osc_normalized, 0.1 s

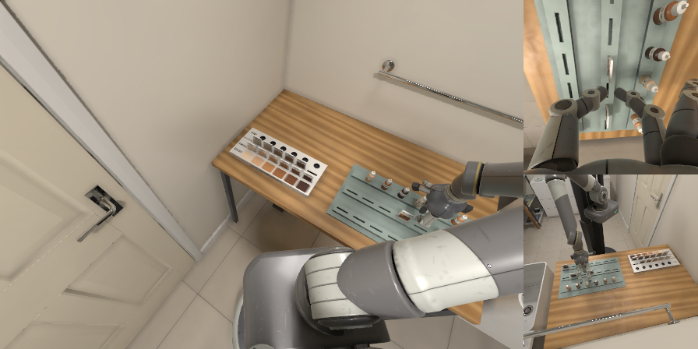R 302 -454 111, 9 -7 -99, 77 -62 12, 11, tips 0 -18 176, 30 122 159, 0 16 178, -30 124 157. Base. Camera 9 150 894, 55 -5 -84, -9 -100 0

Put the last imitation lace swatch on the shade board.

[-0.105, -0.124, -0.005, 0.000, 0.000, 0.000, 0.86, 0.000, 0.000, 0.000, 0.000, 0.000, 0.000, 0.000, 0.000, 0.000, 0.000, 0.000, 0.000, 0.000, 0.000, 0.000]
